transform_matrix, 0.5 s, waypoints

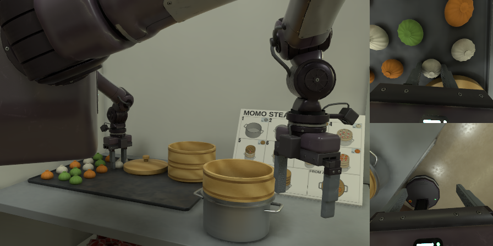R 473 -176 183, 0 0 -100, 0 -100 0, 110. L 320 725 19, 0 0 -100, 91 41 0, 41. Base. Camera 61 -628 400, 37 92 -15, 93 -38 1
right matrix: 1.000 0.000 -0.002 0.473 0.000 -1.000 0.000 -0.176 -0.002 0.000 -1.000 0.183; gripper: 0.110
left matrix: -0.411 0.912 0.002 0.320 0.912 0.411 -0.001 0.725 -0.002 0.001 -1.000 0.019; gripper: 0.041
base: 0.000 0.000 0.000

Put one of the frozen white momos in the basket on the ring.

right matrix: 1.000 0.000 -0.001 0.473 0.000 -1.000 0.001 -0.176 -0.001 -0.001 -1.000 0.182
left matrix: -0.410 0.912 0.000 0.323 0.912 0.410 -0.003 0.720 -0.003 -0.001 -1.000 0.054; gripper: 0.031
